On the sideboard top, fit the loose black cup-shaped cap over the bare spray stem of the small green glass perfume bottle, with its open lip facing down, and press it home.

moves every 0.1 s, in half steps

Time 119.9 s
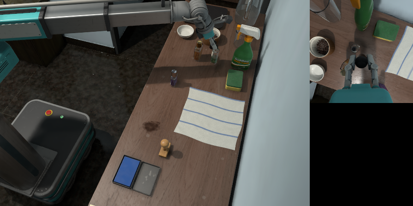C554 R556699473543590502505500400026e508655468

R539498535500494500500
R526500523
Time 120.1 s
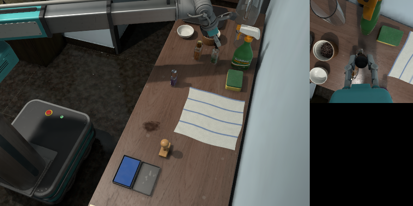C554 R559699476543590503507500400026e513655472

R514500512
R505500506
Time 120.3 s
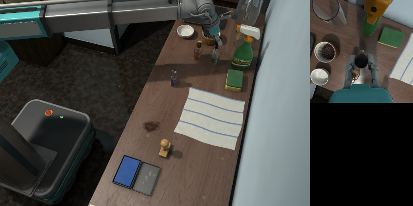C554 R561699477543590503507500400026e515655473

hold
hold
R500500500
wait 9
R497500501
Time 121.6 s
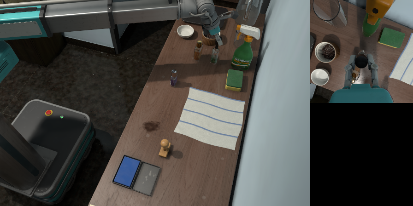C554 R561699477543590503507500400026e515655473

hold
hold
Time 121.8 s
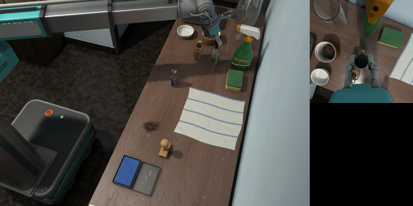C554 R560699477543590503507500400026e514655473

hold
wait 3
R500504500
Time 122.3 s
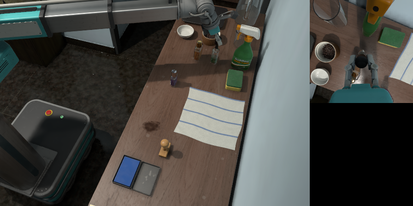C554 R560699477543590503507500400026e515655473

R500518500e499520497
R500534500e499534497
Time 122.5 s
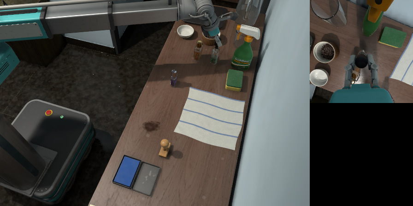C554 R560702477543590503507500400026e515657473

R500544500e501542498
R500542500e498542499
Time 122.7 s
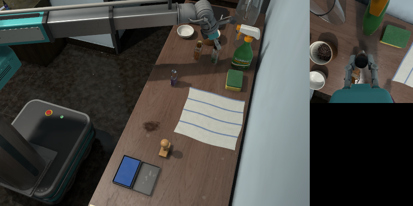C554 R560707477543590503507500400026e515661473

R500530500e498532499
R500512500e498512499
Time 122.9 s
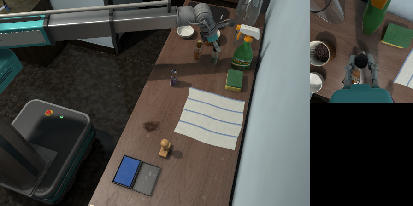C554 R560709477544590503507500400026e514665473

hold
hold
hold
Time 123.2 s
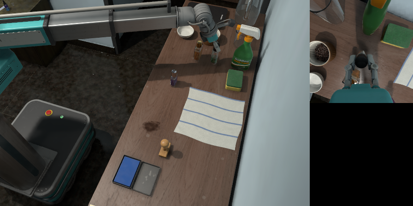C554 R560709477544590503507500400026e514665473

hold
R502498501e501494498
R502492501e501486498
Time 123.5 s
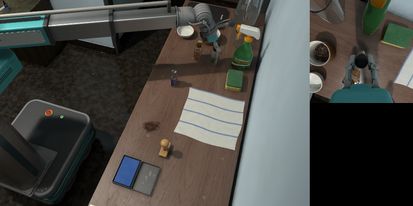C554 R560709477544590503507500400026e514665473

R500488500e503486499
hold
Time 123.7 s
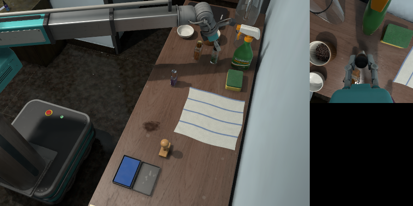C554 R560707477543590503507500400026e514663473

hold
hold
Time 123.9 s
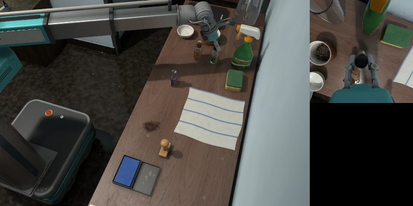C554 R560707477543590503507500400026e514663473

hold
R500502500
R500506500
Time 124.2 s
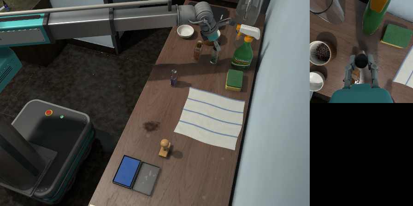C554 R560707477543590503507500400026e514663473

R500510500
hold
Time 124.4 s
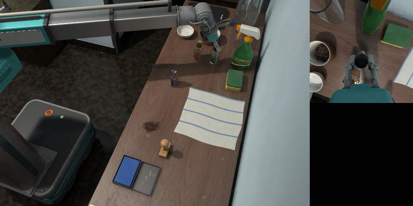C554 R560709477543590503507500400026e514665473

hold
hold
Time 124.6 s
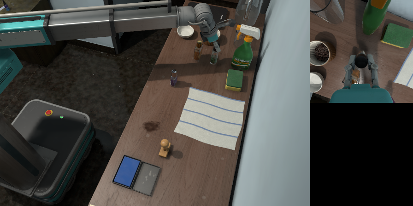C554 R560709477543590503507500400026e514665473

R502502501500500500540
R502502501500500500540
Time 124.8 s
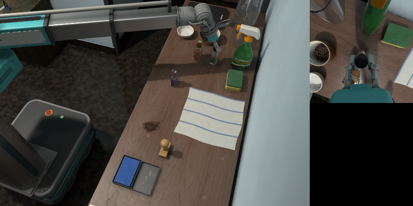C554 R560709477543590503507500400026e514665473

R500500500500500500540
R500498500500498500538
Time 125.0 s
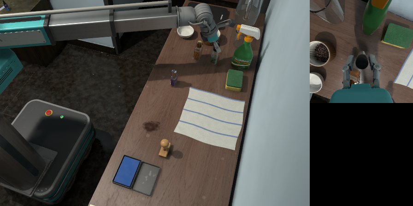C554 R560709477543590503507500400039e514665473

R500498500
hold
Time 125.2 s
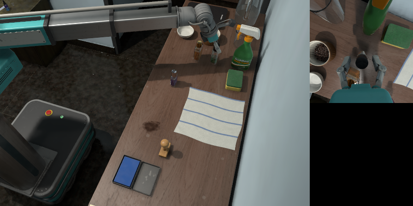C554 R560709477543590503508500400055e514665473

hold
hold
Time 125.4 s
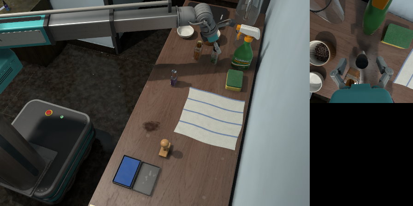C554 R560709477543590503508500400070e514665473

hold
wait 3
R500498500
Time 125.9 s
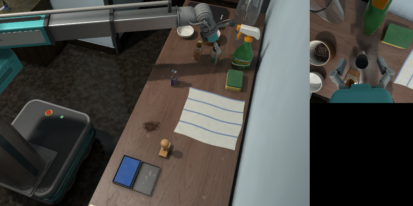C554 R560709477543590503508500400070e514665473

R500486500e500486500
R500468500e500470500
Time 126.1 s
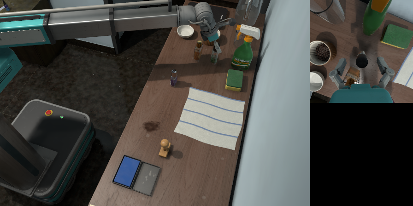C554 R560707477543590503508500400070e514664473

R500454500e497458501
R500446500e496456499
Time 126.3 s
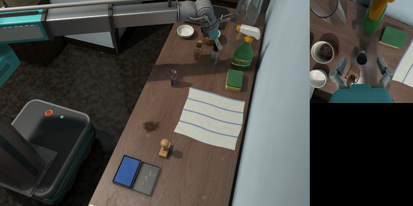C554 R560702477544590503508500400070e514659473

R500444500e493456500
R500446500e496458499
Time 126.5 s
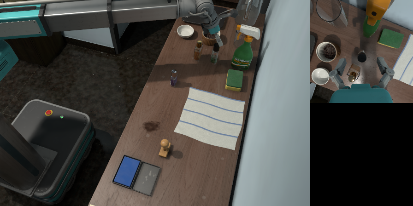C554 R560696477544590503508500400070e514654473

R500454500e503458499
R500470500e504468501
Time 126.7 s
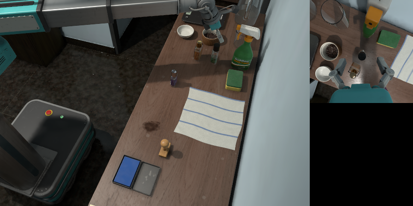C554 R560692477543590503508500400070e514649473

hold
hold
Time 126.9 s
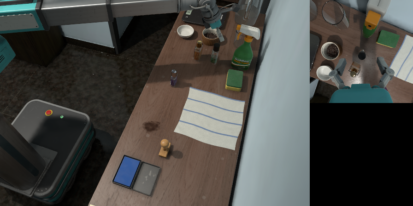C554 R560691477543590503508500400070e515647473

hold
hold
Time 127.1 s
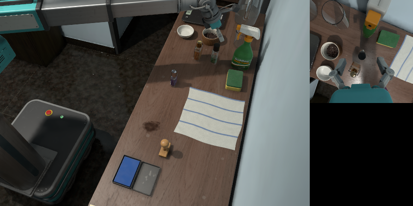C554 R560691477543590503508500400070e515647473

hold
hold
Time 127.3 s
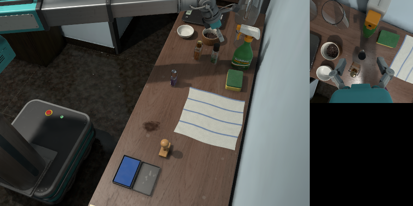C554 R560691477543590503508500400070e515647473

hold
hold
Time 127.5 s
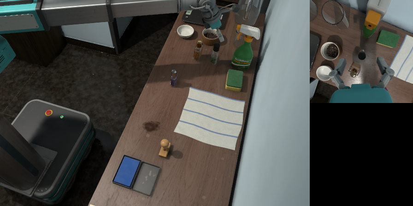C554 R560691477543590503508500400070e515647473

hold
hold
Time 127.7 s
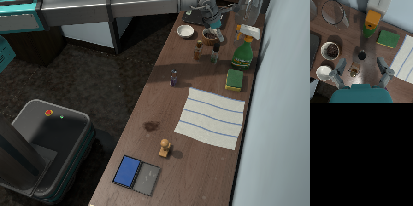C554 R560691477543590503508500400070e515647473

done
